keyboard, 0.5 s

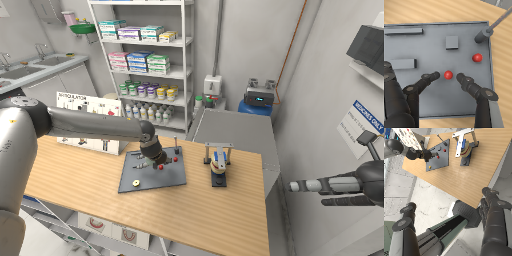R 261 329 197, -57 74 35, 82 52 23, 126, tips 0 -75 145, 23 74 147, 0 74 147, -23 74 147. L -159 639 527, -4 90 44, 100 2 4, 32, tips 0 26 145, 23 -103 129, 0 -24 146, -23 -100 131. Base. Camera 694, 0 62 78, 100 0 0

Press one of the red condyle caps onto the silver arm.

L> d1 f25 x4 thumb 0 -2 0 middle 0 3 0 ring 0 2 2
